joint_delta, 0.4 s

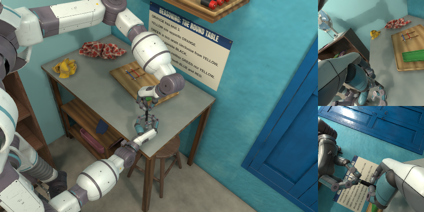R joints 16 10 -42 85 0 20 109, 570 193 105, 13 96 25, 99 -14 2, 0, tips 24 42 134, 27 69 136, 8 56 79. L joints 98 34 -112 96 103 -101 -154, 567 184 173, 0 0 -100, 82 -58 1, 0, tips 20 -48 153, 34 -71 155, 9 -67 153. Torso joints 556. Base. Camera 368 -681 1110, 20 67 -72, 98 -20 8

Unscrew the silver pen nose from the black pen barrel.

R499500500499500500500500t501511495i502489493m500500500 L465561551453643603789500t502491497i499506498m500501499 B500500500
